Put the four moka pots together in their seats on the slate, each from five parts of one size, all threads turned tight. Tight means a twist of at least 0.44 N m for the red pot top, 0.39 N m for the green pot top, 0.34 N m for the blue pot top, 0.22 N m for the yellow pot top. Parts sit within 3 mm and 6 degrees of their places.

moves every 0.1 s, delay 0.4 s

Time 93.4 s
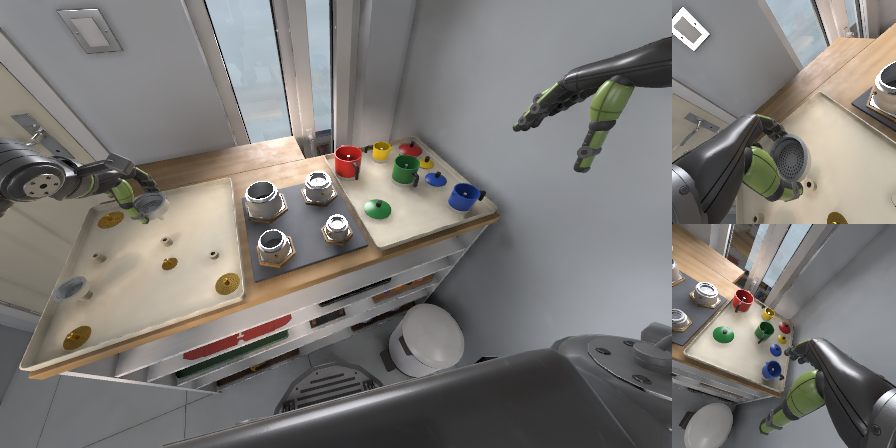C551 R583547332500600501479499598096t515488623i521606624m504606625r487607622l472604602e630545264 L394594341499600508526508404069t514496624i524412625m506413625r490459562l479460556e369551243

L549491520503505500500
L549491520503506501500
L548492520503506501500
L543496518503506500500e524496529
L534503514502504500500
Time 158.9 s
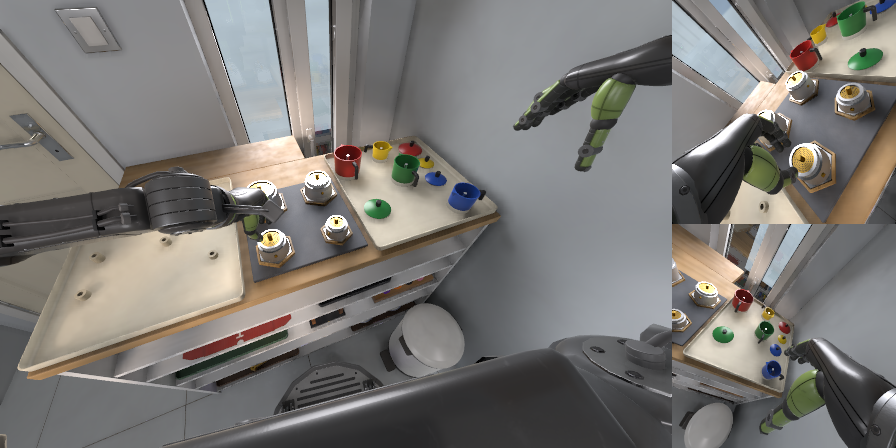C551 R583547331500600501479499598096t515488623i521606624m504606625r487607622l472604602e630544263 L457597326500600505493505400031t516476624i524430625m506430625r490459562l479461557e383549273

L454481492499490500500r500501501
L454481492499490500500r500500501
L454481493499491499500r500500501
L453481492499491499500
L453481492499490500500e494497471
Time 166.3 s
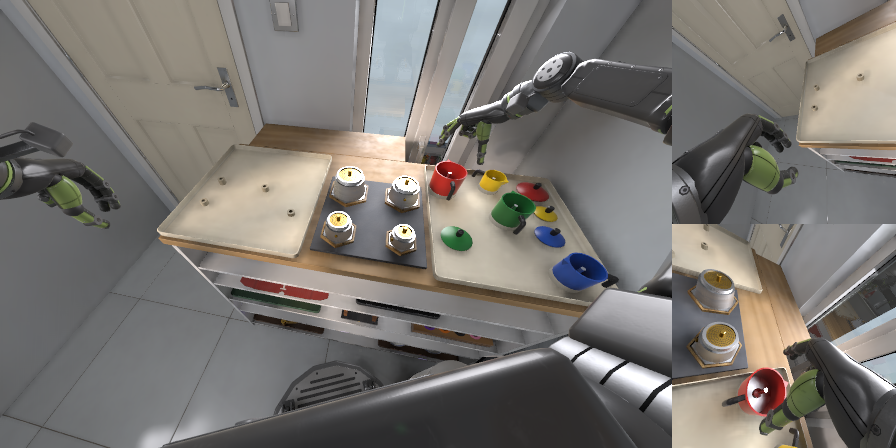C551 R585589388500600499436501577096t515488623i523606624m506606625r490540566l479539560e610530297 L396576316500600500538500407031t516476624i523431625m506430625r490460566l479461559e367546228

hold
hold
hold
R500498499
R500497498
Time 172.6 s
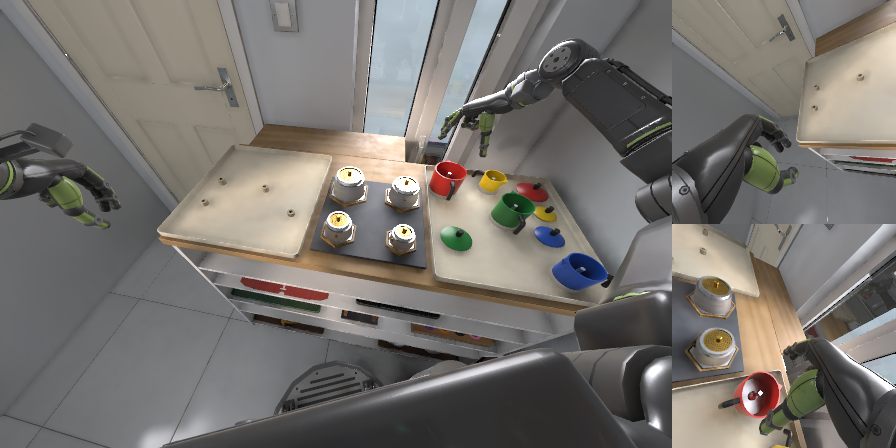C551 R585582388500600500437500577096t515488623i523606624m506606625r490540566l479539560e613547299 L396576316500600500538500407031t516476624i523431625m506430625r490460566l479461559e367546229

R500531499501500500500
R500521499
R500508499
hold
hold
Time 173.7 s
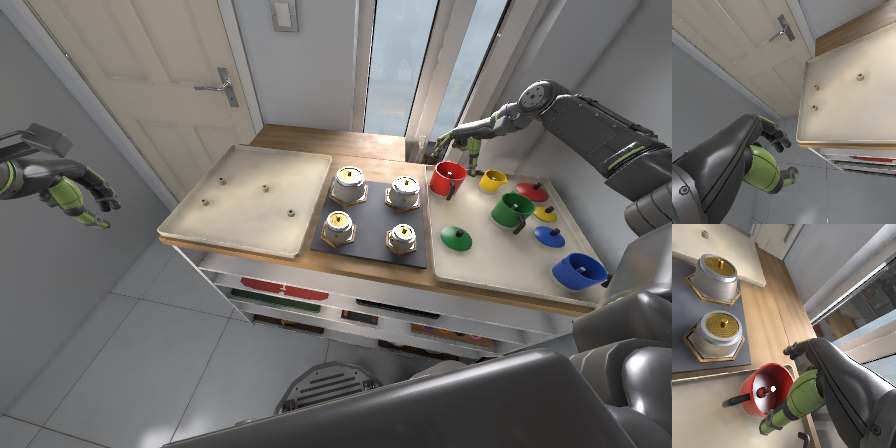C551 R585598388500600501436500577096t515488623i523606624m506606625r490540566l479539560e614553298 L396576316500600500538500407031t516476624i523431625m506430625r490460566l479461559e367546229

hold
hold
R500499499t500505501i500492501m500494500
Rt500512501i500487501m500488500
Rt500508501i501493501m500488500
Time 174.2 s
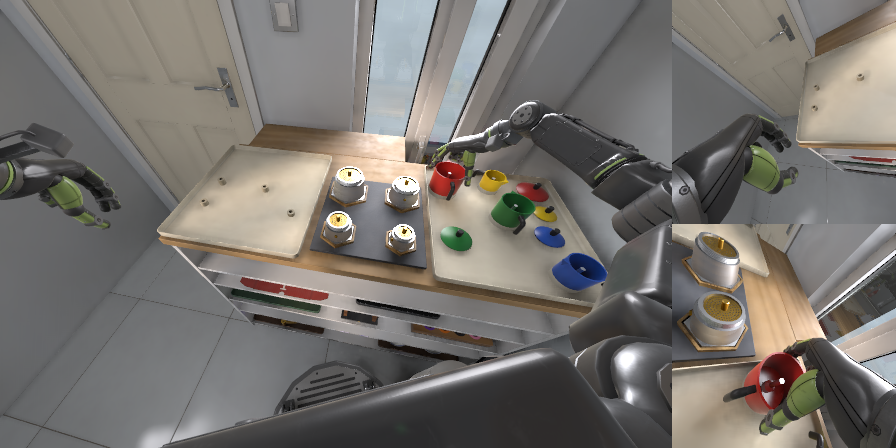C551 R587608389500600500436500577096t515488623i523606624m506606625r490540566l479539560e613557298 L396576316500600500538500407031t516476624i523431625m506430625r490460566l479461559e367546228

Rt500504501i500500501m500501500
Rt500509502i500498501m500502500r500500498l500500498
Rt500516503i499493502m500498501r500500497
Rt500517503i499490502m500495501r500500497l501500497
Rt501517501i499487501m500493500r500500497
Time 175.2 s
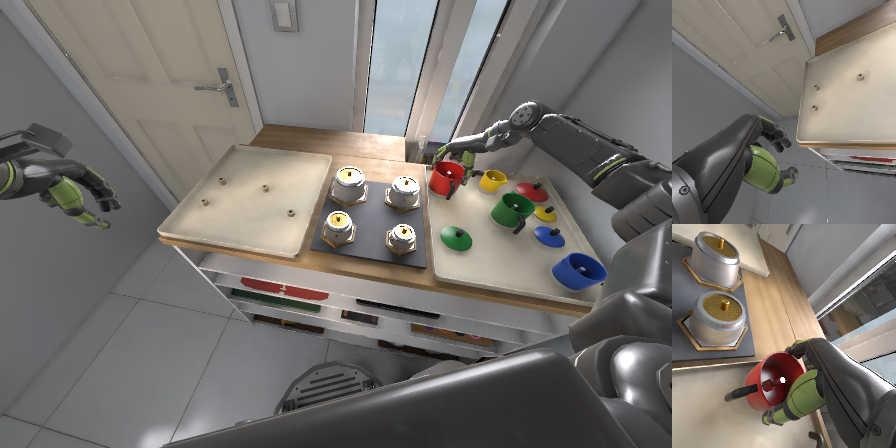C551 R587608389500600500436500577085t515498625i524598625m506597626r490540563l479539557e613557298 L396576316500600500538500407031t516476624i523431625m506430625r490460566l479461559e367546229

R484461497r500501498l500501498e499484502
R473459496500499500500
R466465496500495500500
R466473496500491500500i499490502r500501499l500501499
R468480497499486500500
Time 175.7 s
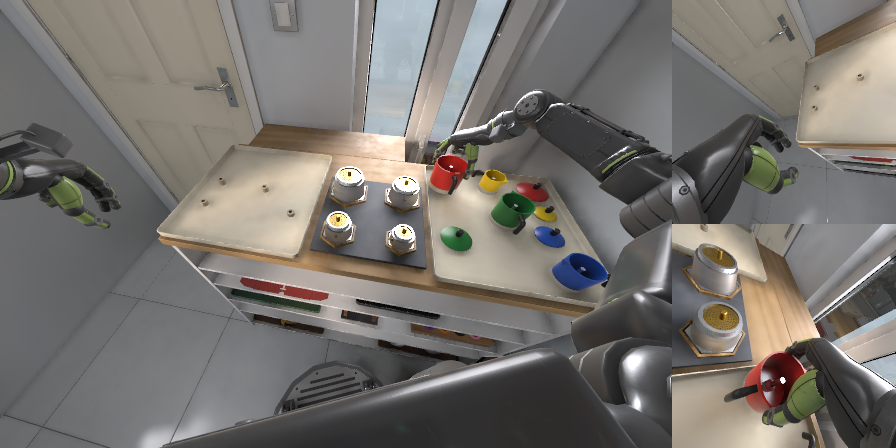C551 R585600389500600500436500577084t515498625i524597625m506596626r490540559l479540553e613554298 L396576316500600500538500407031t516476624i523431625m506430625r490460566l479461559e367546228

R467483497499482500500
R465484496500481500500r499501499
R461484495500481500500
R455483494500481500500e476491519
R451483494500481500500e472490520
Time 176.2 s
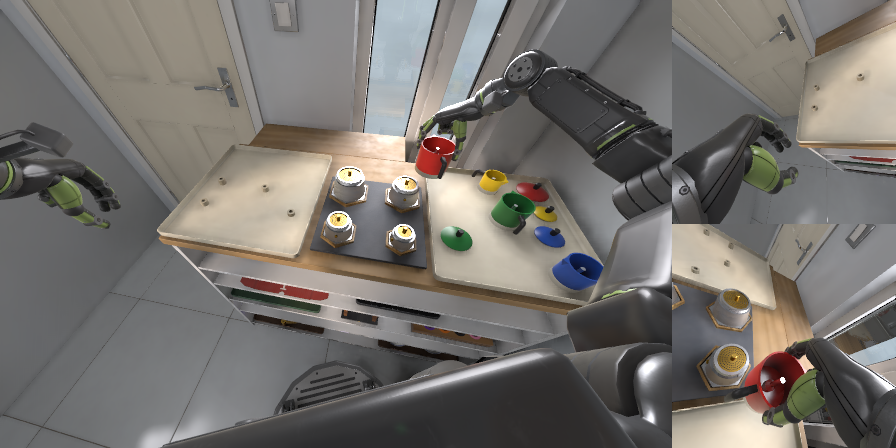C551 R568586388500600500424500565084t515498625i524597625m506596626r490541557l478541552e609549302 L396576316500600500538500407031t516476624i523431625m506430625r490460566l479461559e367546229

R453485495499481500500e468491520
R455488495499481501500
R460489495500481501500
R466492496500481500500
R470494496500481500500
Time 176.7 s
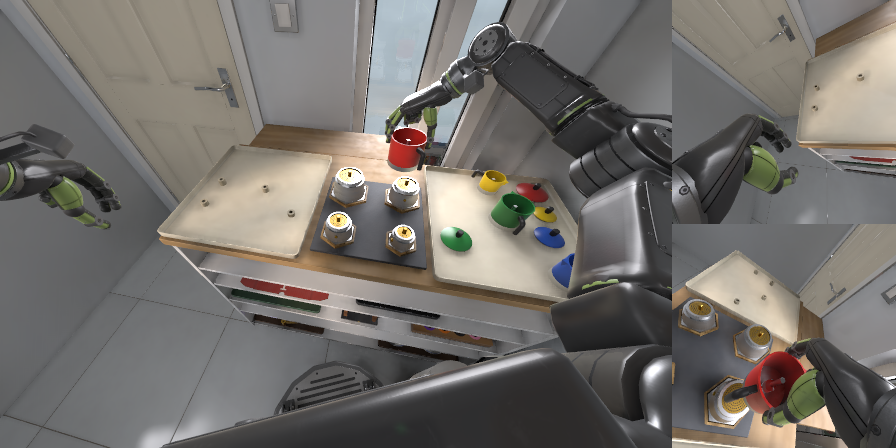C551 R545578385501600500406501534084t515498625i524597626m506596626r490542556l478542552e598546312 L396576316500600500538500407031t516476624i523431625m506430625r490460566l479461559e367546228

R472497496500483500500
R469502496500490500500t502516501r500501499l500500499
R465508496
R472518496
R482524497e494510502
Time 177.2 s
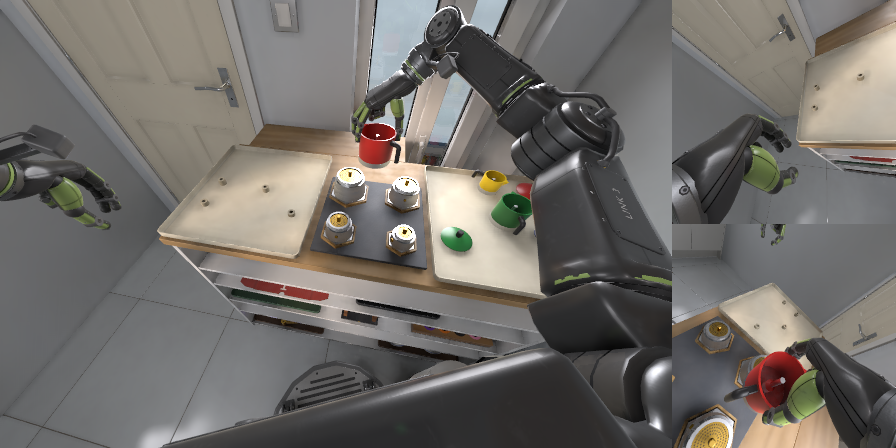C551 R525574384501600499400501499084t515498625i524597626m506596626r490542556l478542552e579543321 L396576316500600500538500407031t516476624i523431625m506430625r490460566l479461559e367546228

R493519498
R500509499
R502503499500500501500
hold
R501499499
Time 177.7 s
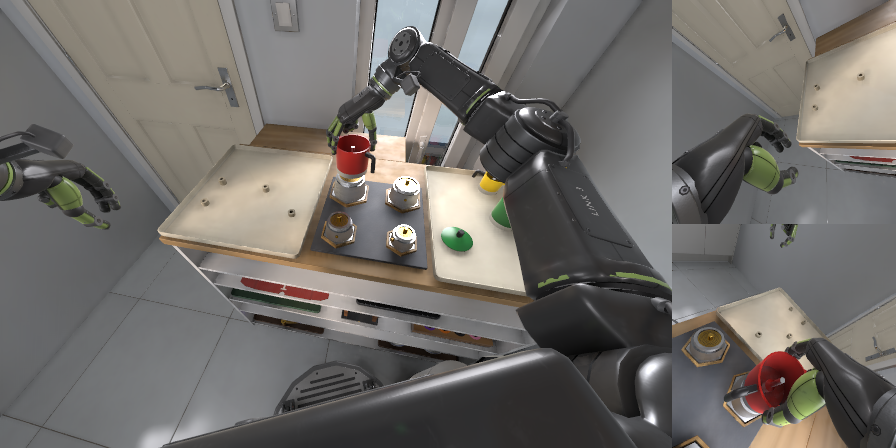C551 R511583382502600499400501494084t516498625i524597626m506596626r490543556l478542551e570546324 L396576316500600500538500407031t516476624i523431625m506430625r490460566l479461559e367546228

hold
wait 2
Rt500515501i498489501m501495500
hold
R502498498
hold
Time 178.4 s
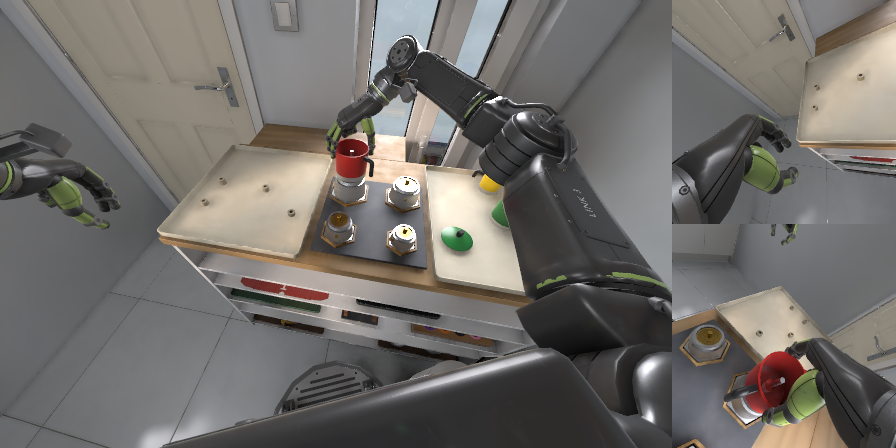C551 R511585382501600499400501494084t516498624i524597626m506596626r490543556l478542551e570548324 L396576316500600500538500407031t516476624i523431625m506430625r490460566l479461559e367546228

hold
hold
R501499499
hold
hold
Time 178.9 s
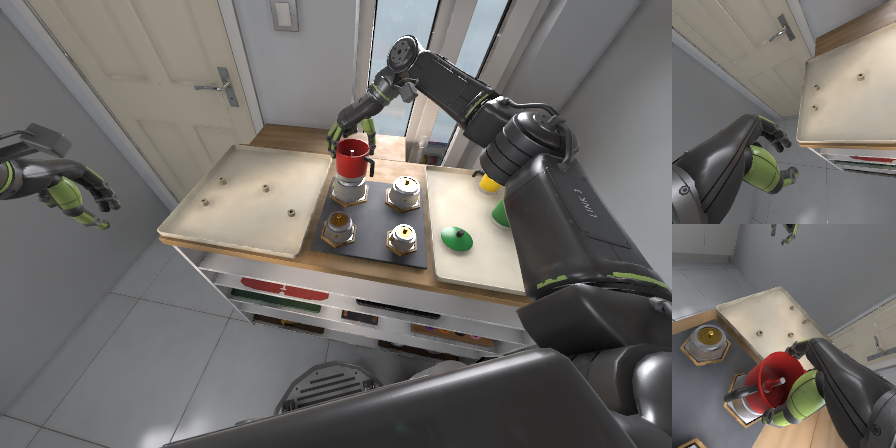C551 R511585382501600499400501494084t516497624i523596625m506596626r490543556l478542551e571548324 L396576316500600500538500407031t516476624i523431625m506430625r490460566l479461559e367546228

hold
R501500500501500500500
R500502502502500500500
R500503502
R501504500
R502505499
R502505499
R501503499
R501501499
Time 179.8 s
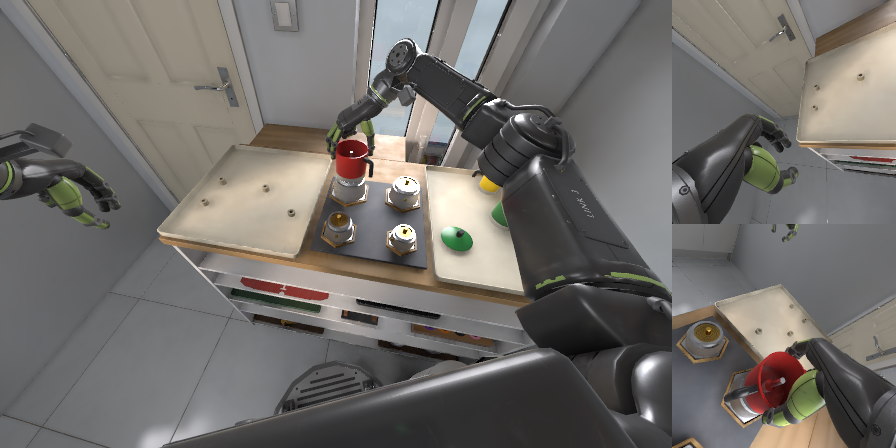C551 R510587383501600501400501493084t516498624i523596625m506596626r490543556l478542551e570548324 L396576316500600500538500407031t516476624i523431625m506430625r490460566l479461559e367546228

hold
hold
R500500499500510500500
R501500499500521499500
R502501498500532499500e530495491
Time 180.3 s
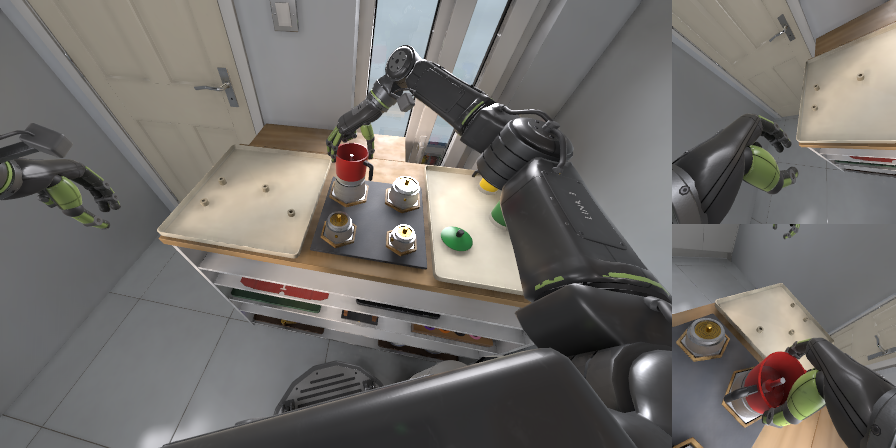C551 R511589384501600501400501493084t516497624i523596625m506596625r490543556l478542551e570550324 L396576316500600500538500407031t516476624i523431625m506430625r490460566l479461559e367546228

R502501499500541499500
R502501499500544499500
R502502499500544499500
R502502499500543499500
R502502499500542499500
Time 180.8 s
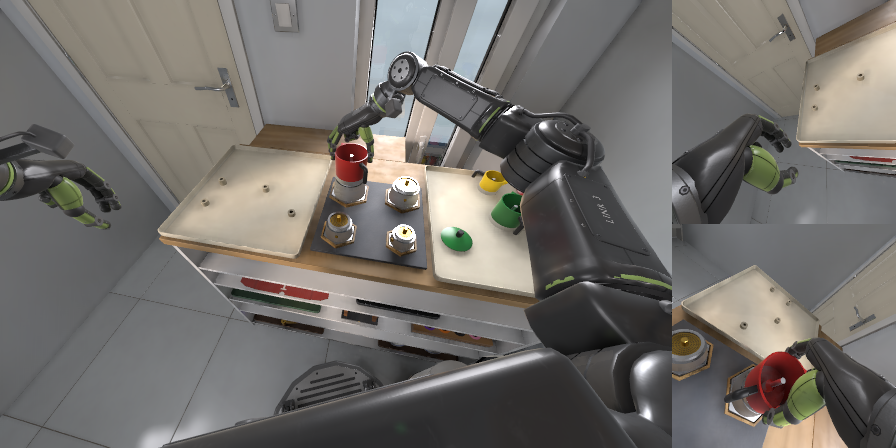C551 R511590383501600501404501529084t515498624i523596625m507596625r490543556l478542551e579550322 L396576316500600500538500407031t516476624i523431625m506430625r490460566l479461559e367547228

R502503499499544499500e490493503
R502503499499546499500
R502503499499548499500
R502503499499549499500
R502503499499546498500
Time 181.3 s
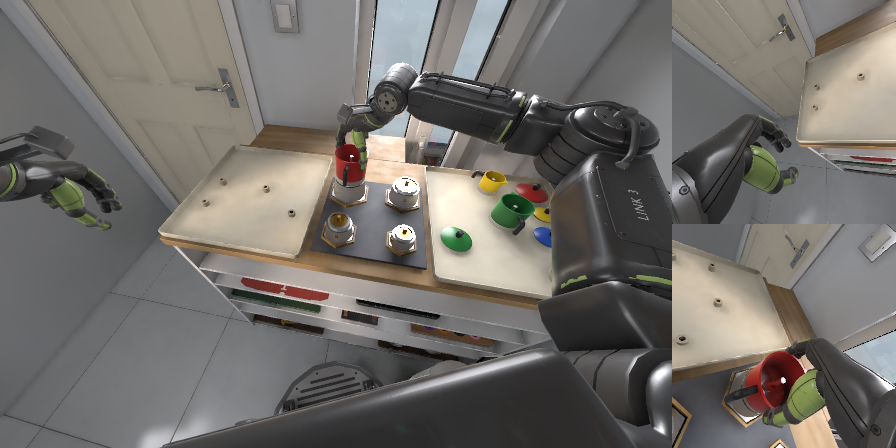C551 R510590383500600501453500588084t515498624i523597625m507596625r490543556l478542551e586543319 L396577316500600500538500407031t516476624i523431625m506430625r490460566l479461559e367546229

R502503499499536498500e467495507
R502502499499524499500
R503502499499512499500
Rt503515502i499490502m499495501
hold
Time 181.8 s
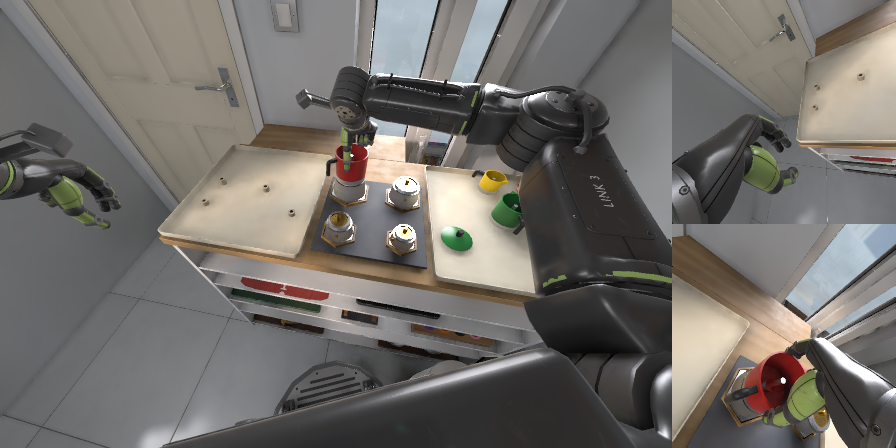C551 R510589384500600500534499594084t515498624i523596625m507596625r490543556l478542551e572540323 L396576316500600500538500407031t516476624i523431625m506430625r490460566l479461559e367546229

hold
R502503498499499500500t501510501i499494501m500497500
Rt499502500i500499500m501500500
Rt499498500i500502500m500502500
Rt499497500i500504500m500504500
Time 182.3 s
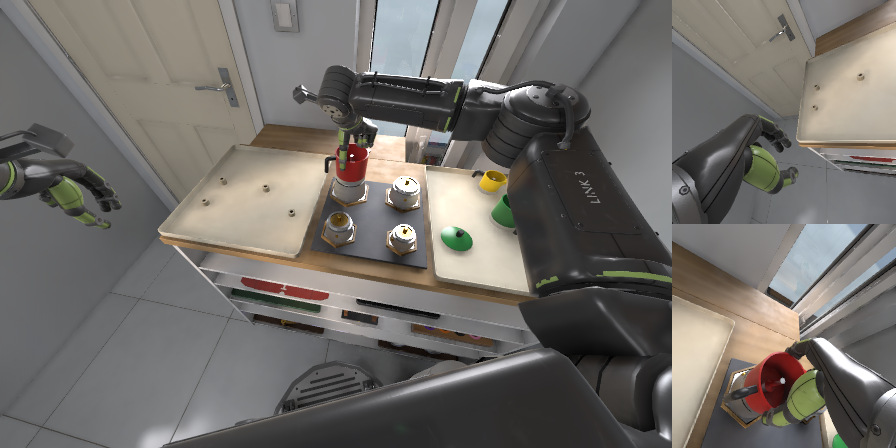C551 R511589384501600501548499588084t516497624i523596626m506596626r490543556l478542551e566538324 L396576316500600500538500407031t516476624i523431625m506430625r490460566l479461559e368546229

R501501498t499494499i500504500m500508499r500499501l500499501
R502497499499499500500t499493498i500504499m500509499r500499502
R502486499500496500500t499494498i500505498r500498506l500499504
R502477499500492500500t499497499i500505498r500499505
R502480499500487500500t500500501i500502499l501499506
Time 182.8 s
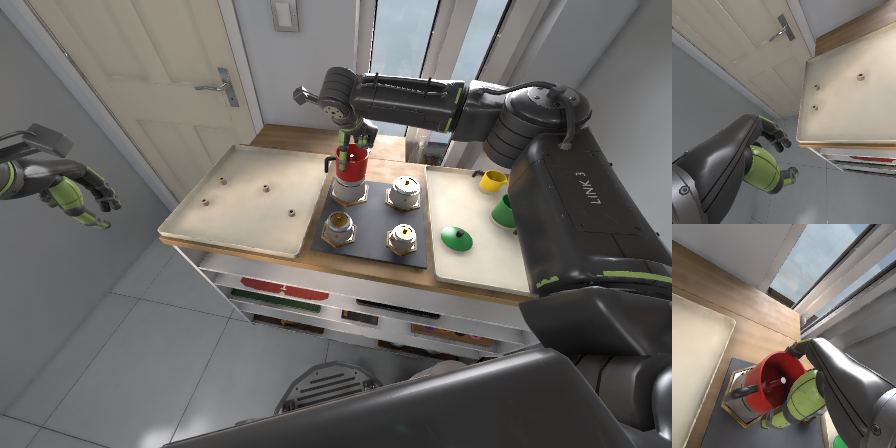C551 R511590383500600500547500588092t516492624i523601625m506598626r490543556l478542551e567539324 L396576316500600500538500407031t516476624i523431625m506430625r490460566l479461559e367546229

R502489499500482500500i500500501r500500502
R501496499500474501500r500500502l501499504
R501499500500467501500r500500502
R502500499500466501500r500500502e523505494
R501499499500469500500r500500502
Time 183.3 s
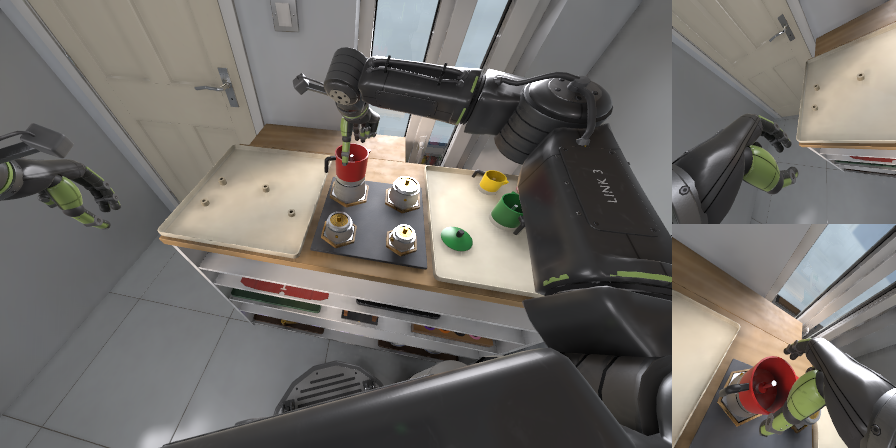C551 R511583383501600500533500594096t515486622i524607623m506606625r490541562l478540556e570536323 L396576316500600500538500407031t516476624i523431625m506430625r490460566l479461559e367546228

R501498499500470500500r500500502
R500499499500470501500
R501499499500468501500
R501501499500466500500
R501510500500472500500
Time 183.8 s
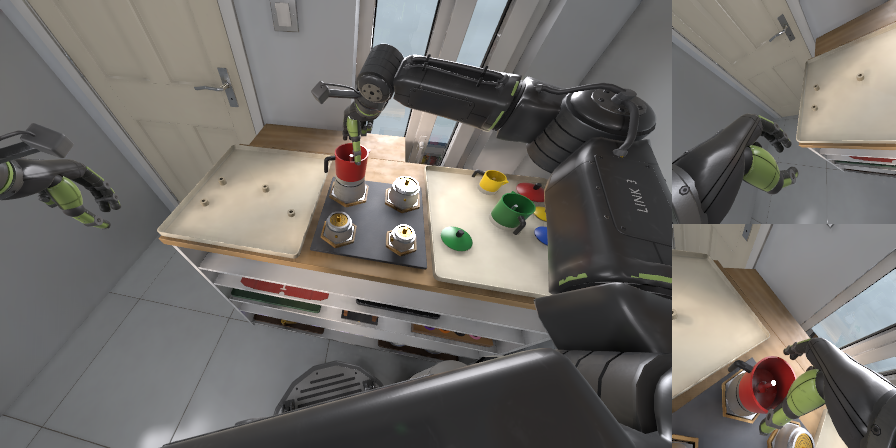C551 R510582383501600500477500597096t515487623i524606624m506606625r490541565l479539559e581538320 L396576316500600500538500407031t516476624i523431625m506430625r490460566l479461559e367546228

R501518500500482501500e502512500
R501516499500490500500
R501509498500495500500
hold
R501500499
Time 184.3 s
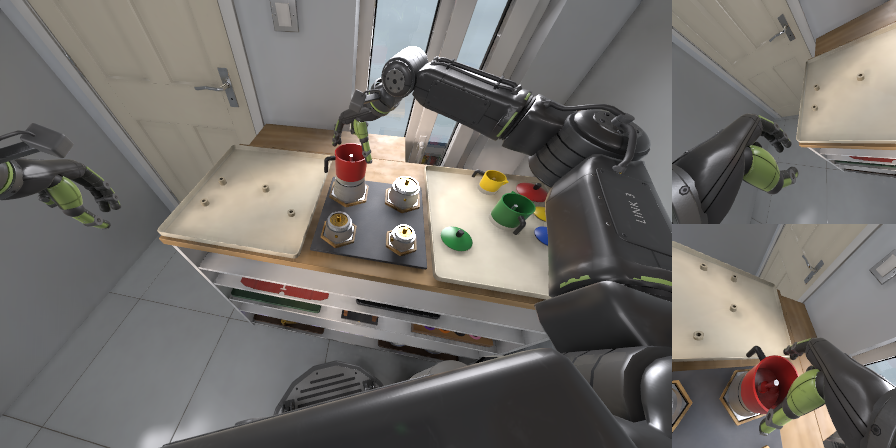C551 R510586383500600500430500571096t515487623i524606624m506606625r490541566l479539559e586545319 L396576316500600500538500407031t516476624i523431625m506430625r490460566l479461559e367546228

hold
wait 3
R501498499500501500500t500502501i500485501m500488500
R500496499500502500500
R500496499500502500500i500492501m500488500
R501498499500503500500t500504501i500501500m500501500
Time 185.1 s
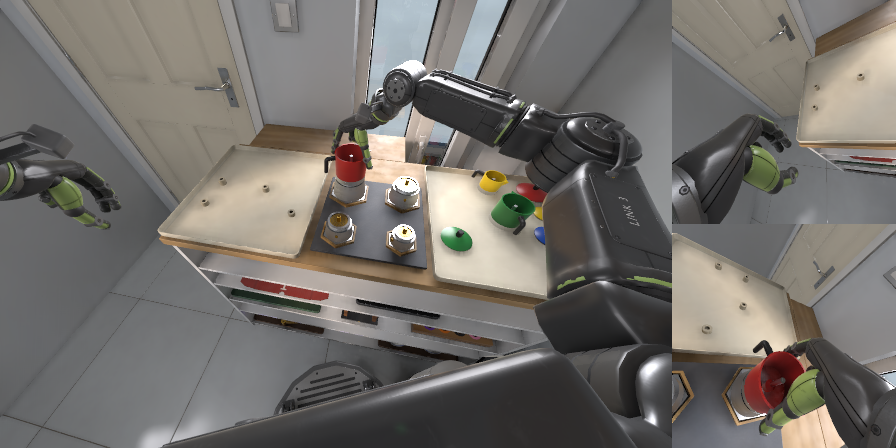C551 R510589383500600500425500566096t515487623i524606624m506606625r490541566l479539559e586547319 L396576316500600500538500407031t516476624i523431625m506430625r490460566l479461559e367546228

R501499499501510500500t500510502i500498501m500499500r500500498l500500499
R502499499501520500500t500517503i499494501m500496500r500500497l501500497
R502500499500533500500t500516503i499492501m500494500e494499503
R502501500500542500500t501516503i499487501m500490500r500500497l501501497
R502501500500547500500i499486501m500489500r500500497l501500498
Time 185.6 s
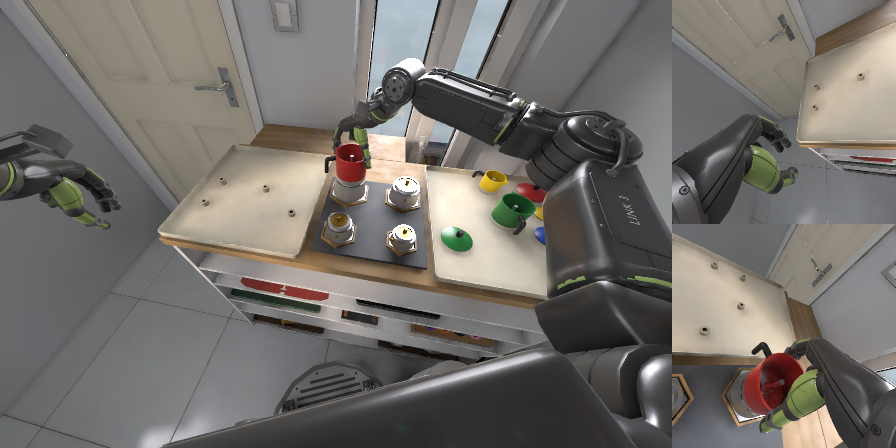C551 R510589383500600500428500569091t515490624i524596626m506595625r490541566l479539559e586547319 L396576316500600500538500407031t516476624i523431625m506430625r490460566l479461559e367546228

R502501500500547499500l500500498
R502501499500547499500m500491500r500500497l500500498
R502502498500547499500i498488501l500500498e460491510
R502502498500547500500
R502502498500547499500t502518503r500501498l500501498e454497507
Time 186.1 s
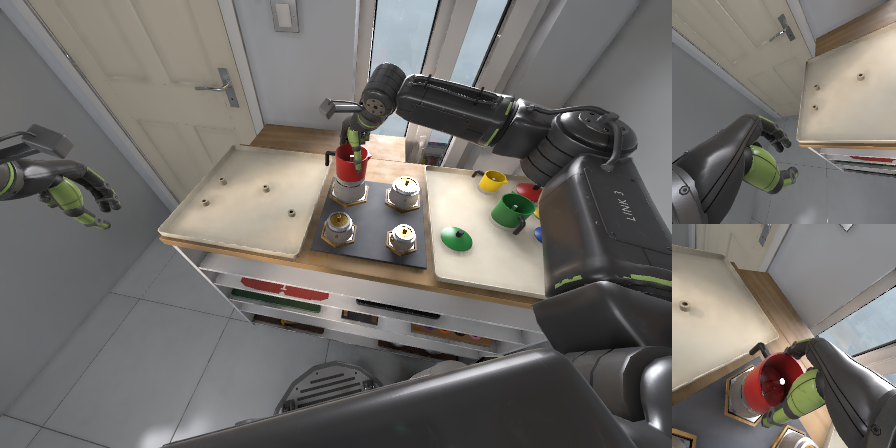C551 R510589384500600500481500598086t515494625i525595626m506595625r490541561l479540555e582545320 L396576316500600500538500407031t516476624i523431625m506430625r490460566l479461559e367546229

R502502498500547499500
R502502498500545499500
R501502497499538500500r500501499l500501499
R501502497499527500500e468500498
R501502497500515499500
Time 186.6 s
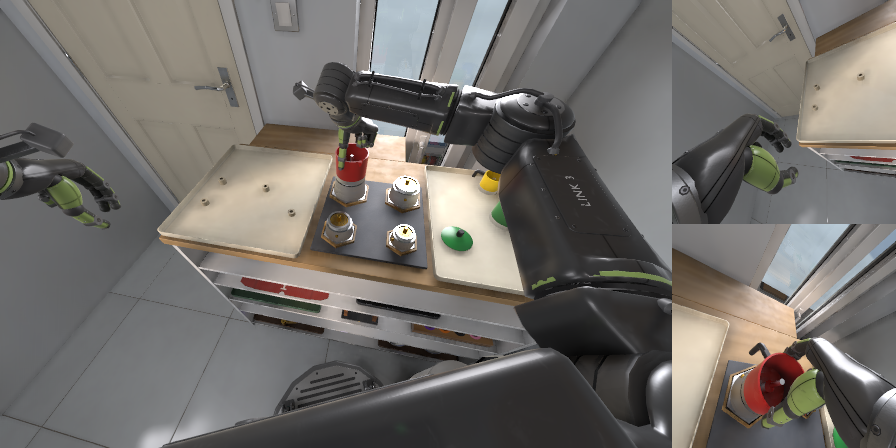C551 R511589384500600500562500578086t515494625i525595626m506595625r490541558l479540553e562541325 L396576316500600500538500407031t516476624i523431625m506430625r490460566l479461559e367546229

Rr499501499
hold
hold
R501502498499499500500t500509502i499494501m500496500
R501502498499498500500t499500500i500500501m500500501r501500500
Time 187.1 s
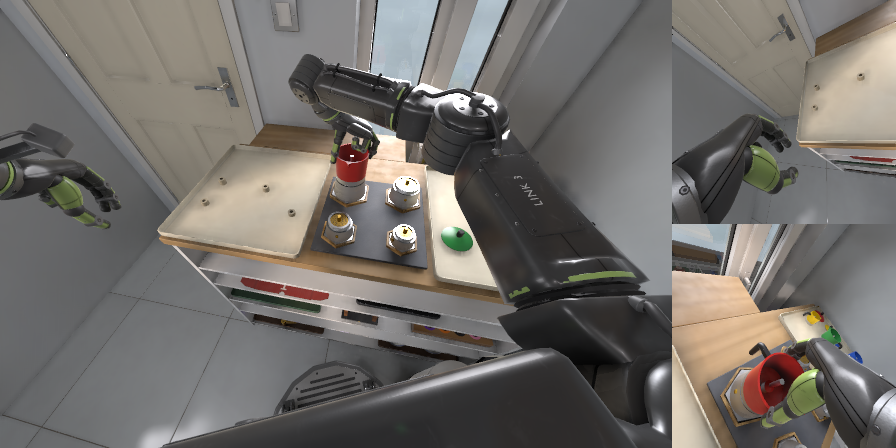C551 R511589383500600501595500530086t516494625i524595626m506594625r490542557l478541551e544542325 L396576316500600500538500407031t516476624i523431625m506430625r490460566l479461559e368546228

Rt500498499i500502500m500502500
R501501498t500497499i500504500m500504500
R501500498t499497499i500509498m500511499r500499502l500499501
R501497499t499496499i499509498r500497503l501497503
R500487499500496500500r499498506l500498505
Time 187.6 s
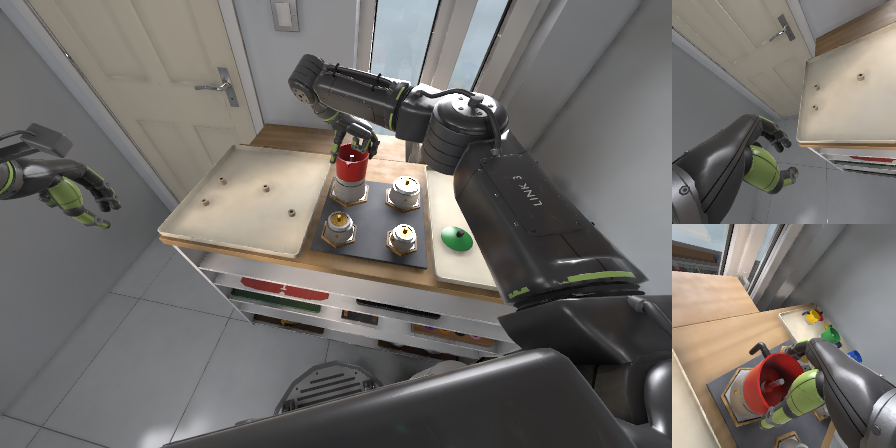C551 R511589383500600501595500530090t516492624i525597626m506596626r490542556l478541551e545542325 L396576316500600500538500407031t516476624i523431625m506430625r490460566l479461559e368546228

R500479498500491500500t499499500i499502500e505484498
R501482498500487500500r500500503l500500502e510482498
R502490499500482501500r500500502l501500502e518485498
R502496500500474501500r500500502
R502498500500466500500i500499500r500500502
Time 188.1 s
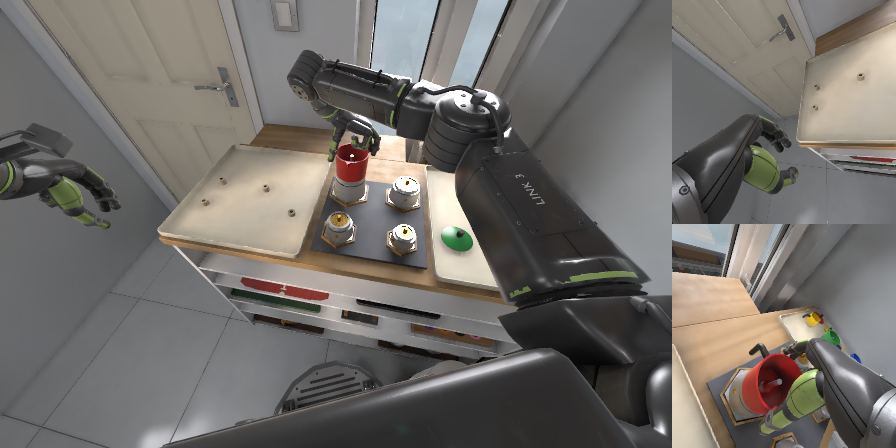C551 R511586383501600500594499535096t515487623i524607624m506606625r490540561l478539555e545541324 L396576316500600500538500407031t516476624i523431625m506430625r490460566l479461559e368546228

R502499500500457500500r500500502l500500502
R501499500500451501500r500500502
R501499499499448501500
R501499499499448501500l500500501
R501499500500448501500
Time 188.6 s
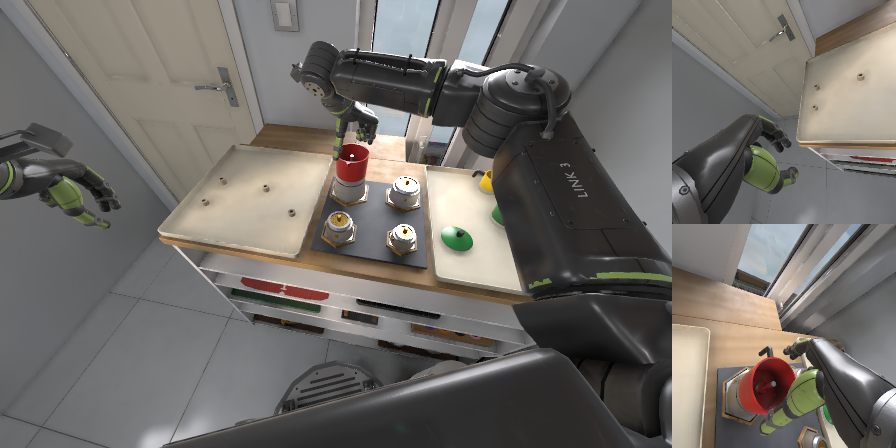C551 R511582383501600500567499574096t515487623i524605624m506606625r490540564l479539557e557534324 L396576316500600500538500407031t516476624i523431625m506430625r490460566l479461559e368546228

R500499500500449501500e528512492
R501499499500452501500
R501498500499454501500
R501499500499455501500
R500499499500456502500
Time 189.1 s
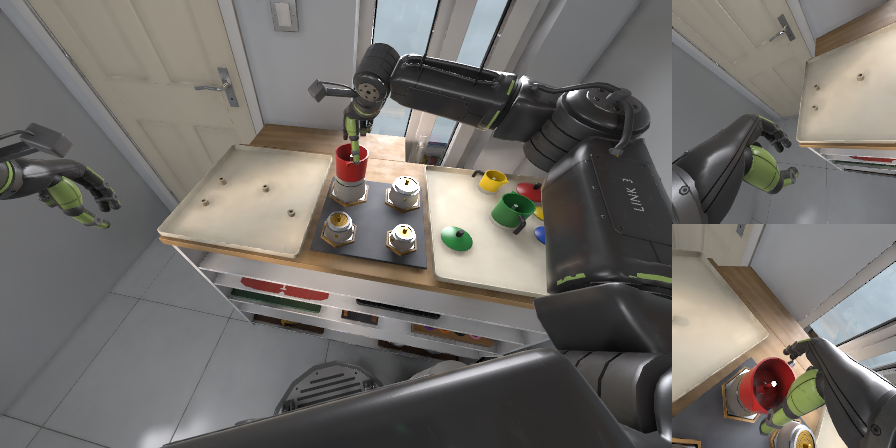C551 R510582383501600500477500597096t515487623i524606624m506606625r490540566l478539559e580538320 L396576316500600500538500407031t516476624i523431625m506430625r490460566l479461559e367546228

R500499499500456501500
R501499499500459501500
R500502498500463501500
R501512498501472500500e476506507
R501519499501482500500e483506505
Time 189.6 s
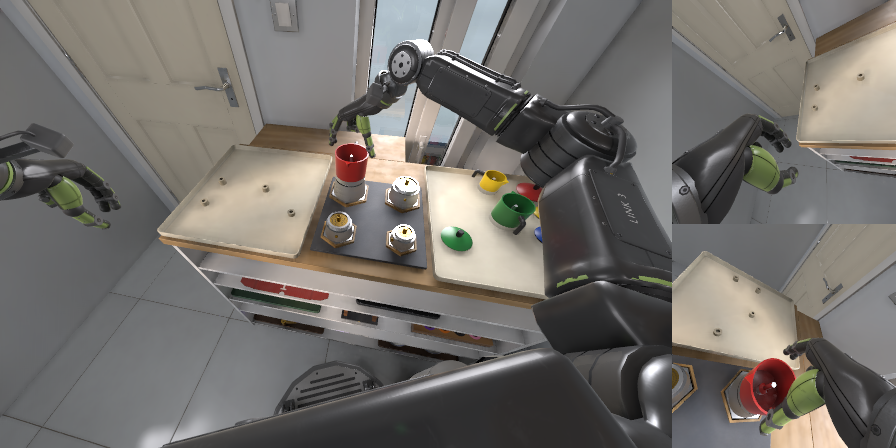C551 R510582383500600500412500548096t515487623i524606624m506606625r490540566l478539560e584546320 L396576316500600500538500407031t516476624i523431625m506430625r490460566l479461559e367546228

R502515499500491500500
R501507499500496500500
hold
R501500499
hold
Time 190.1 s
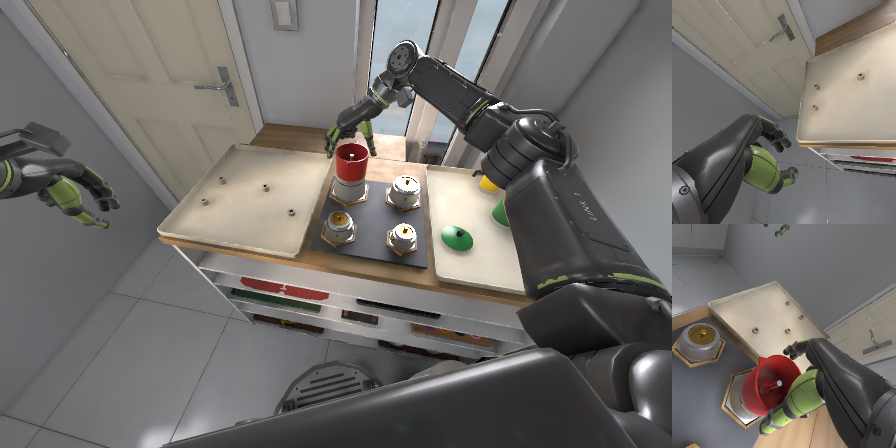C551 R510587383500600500400500498096t515488623i524606624m506606625r490540566l478539560e572550324 L396576316500600500538500407031t516476624i523431625m506430625r490460566l479461559e367547228

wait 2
Rt500503501i500499501m500498500
R502499499500501500500t500502501i500484501m500487500
R502498500500502500500
Rm500487500
R501499499500503500500t500506501i500503500m500501500
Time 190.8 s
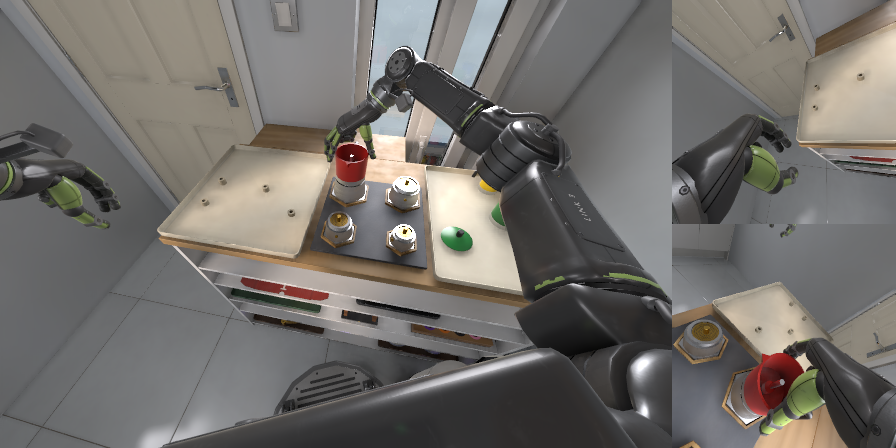C551 R510589383501600500400501496096t515487623i524606624m506606625r490540566l478539560e571551324 L396576316500600500538500407031t516476624i523431625m506430625r490460566l479461559e367546228

R502499499500511501500t500514503i499501501m500500501r500500498l501501498
R503499499500521500500t501520504i499496502m500497500r500500497
R502500499501532499500i499492501m500493500l501501497
R501500499501540499500t502516502i499487501m500489499r500500497e529491489
R500501499500544500500r500500497l500500498
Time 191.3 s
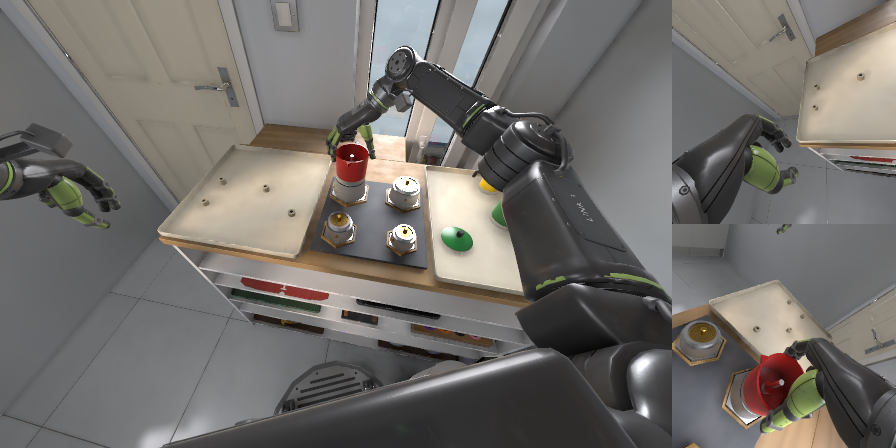C551 R510589384501600500400501501090t514491624i524595625m506595625r490540566l478539559e572551324 L396576316500600500538500407031t516476624i523431625m506430625r490460566l479461559e368546228

R500501499500544500500r500500497l500500498
R501501499500544500500r500500497l500500498
R501501499500544500500
R501501499500544499500i499489501m500491500r500501497l500501498e486486504
R501501499500546499500
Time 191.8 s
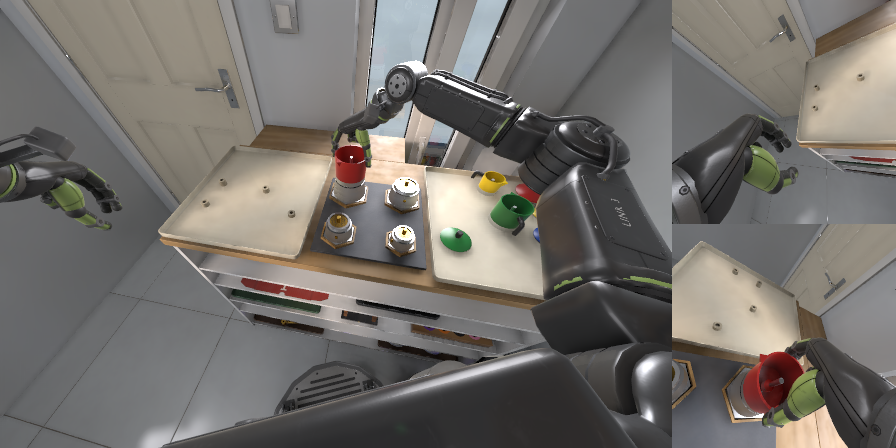C551 R510590384501600500422500562085t514495625i524595625m506595625r490540561l479540556e585549319 L396577316500600500538500407031t516476624i523431625m506430625r490460566l479461559e367547228

R501501499500548499500
R501502499499549499500r500501499l500501498
R501502499499548499500e459494510
R501502499500548499500
R501502499500548499500i499490501r499501499
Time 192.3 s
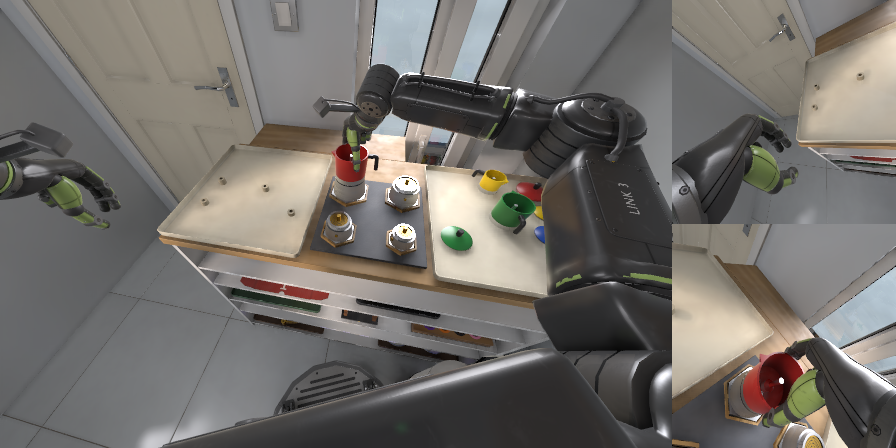C551 R511589384500600501492499600084t514495625i524595625m506594625r490541558l478541553e582541320 L396576316500600500538500407031t516476624i523431625m506430625r490460566l479461559e367546229

R501502499499548500500
R501502499499543500500e454506502
R501502498499533499500
R501502498499521499500
R502502498499510500500t504517503r500501499
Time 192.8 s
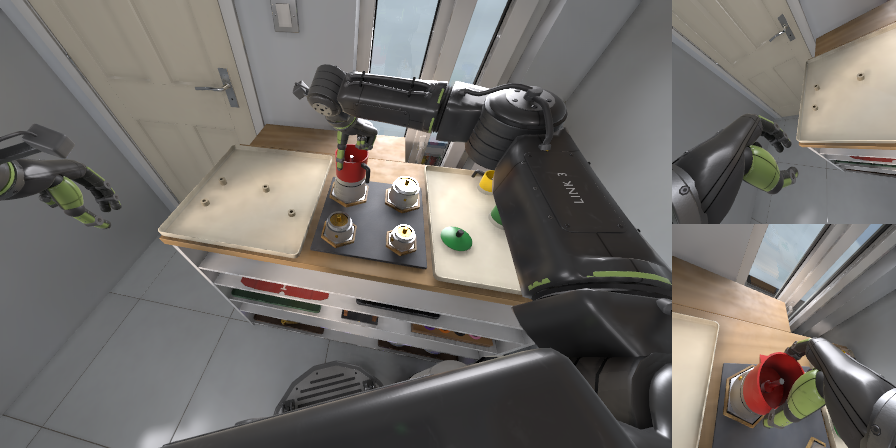C551 R511589384500600501572499570084t513495624i524594625m506594625r490542556l478542551e561540325 L396576316500600500538500407031t516476624i523431625m506430625r490460566l479461559e367546229

hold
hold
R501502499
hold
hold
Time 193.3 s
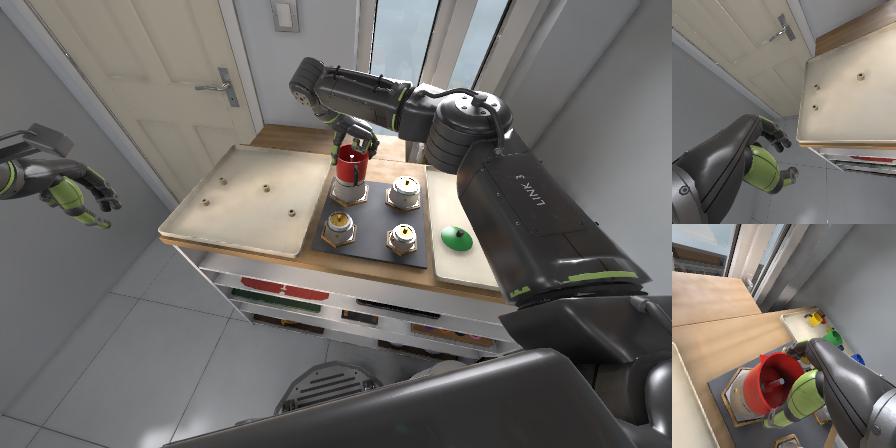C551 R511589384500600502594499534085t513494624i524594625m506594625r490543556l478542551e546542325 L396576316500600500538500407031t516476624i523431625m506430625r490460566l479461559e368546229

R501502499499499500500t502509502i500495501m500496500
Rt501500500i500500501m500499500
Rt500498500i500502500m500502500
R501501499t500497499i500504500m500504500
R501500499t501497499i500509499m500513500r500499502l500499501
R501497498499499500500t502498500i500508499r500497503l501497503
R501487498499496500500t502497500i500505499m500507500r500498506l500499504
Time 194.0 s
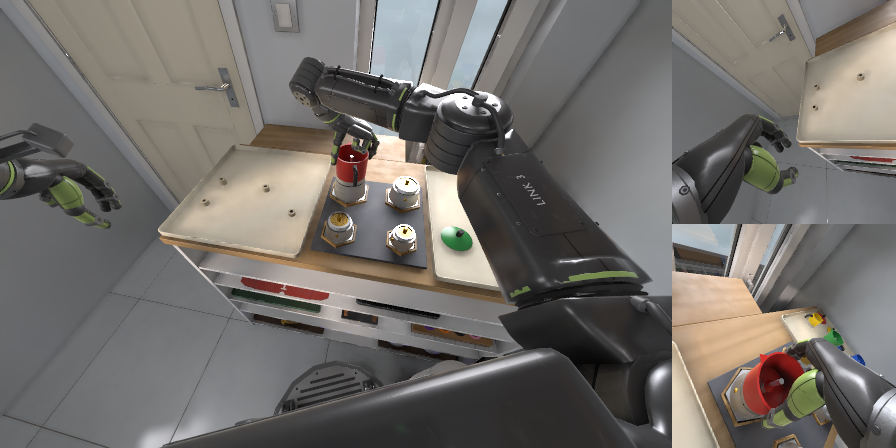C551 R511589384500600502594499534087t514493624i523596626m506594625r490543556l478542551e546542325 L396576316500600500538500407031t516476624i523431625m506430625r490460566l479461559e368546229

R501478498499492500500t501499500r500499504l500499503
R501482498500487500500l500501504
R501490499500482500500r500500502l501499504e516490499
R502496500500474500500r500500502l501499504e525492499
R502498500500466501500r500500502e534494498
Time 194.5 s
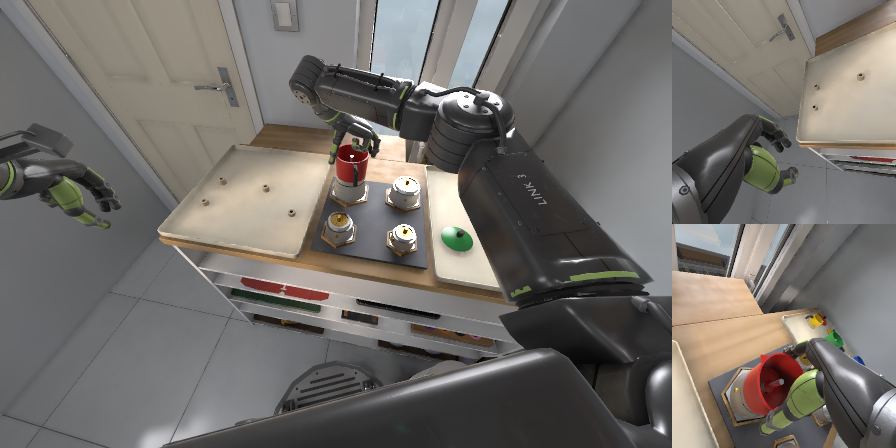C551 R511588383500600501593499537096t515487623i524605624m506607625r490540559l478540553e546540325 L396576316500600500538500407031t516476624i523431625m506430625r490460566l479461559e368546228

R502499500499458501500r500500502
R502499499499453500500r500500502
R501499499500450501500r500500502
R500499499500449501500e540507491
R500499499500449501500
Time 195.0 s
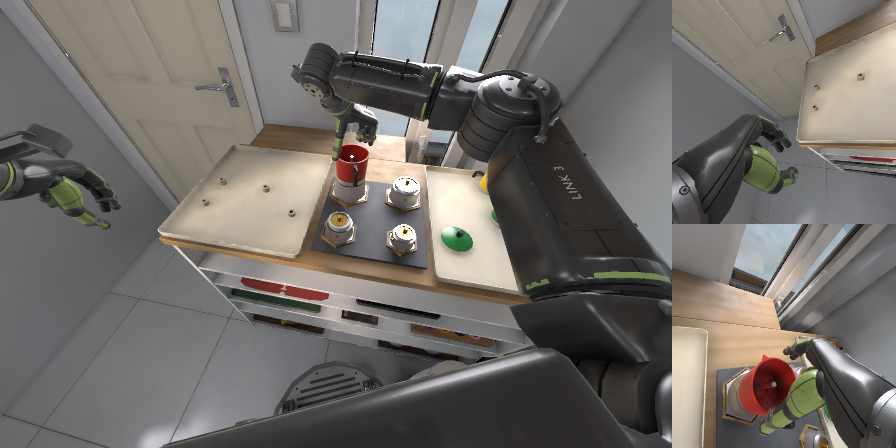C551 R511583384500600501570499571096t515487623i524606624m506607625r490540563l479539559e558536324 L396576316500600500538500407031t516476624i523431625m506430625r490460566l479461559e368546228

R500498500500450501500
R501499500499452501500
R501499500499454501500
R501499500500455501500e499511502
R501499500500456501500
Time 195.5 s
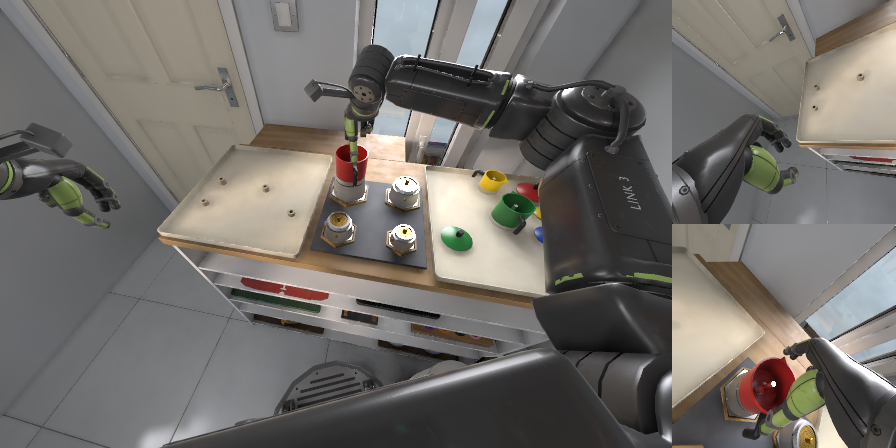C551 R510582383501600500485500599096t515487623i524606624m506607625r490540566l479539559e580538320 L396576316500600500538500407031t516476624i523431625m506430625r490460566l479461559e367546228

R500499499500457501500
R500499499500459501500
R500504499500466501500
R501514498500475501500
R501519498501485500500
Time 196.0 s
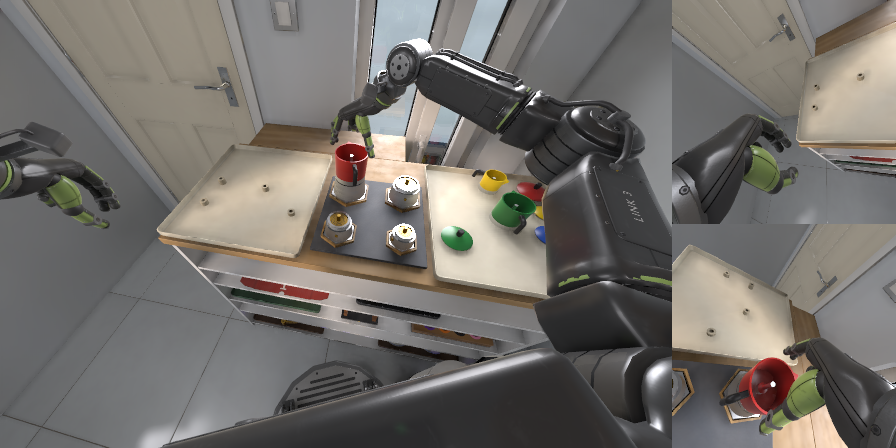C551 R510582384501600500416501554096t515487623i524606624m506607625r490540566l479539559e583545320 L396575316500600500538500407031t516476624i523431625m506430625r490460566l479461559e367546229

R502514499501493500500
R502506499500497500500
hold
hold
R501500499500501500500t500505501i500496501m500495500
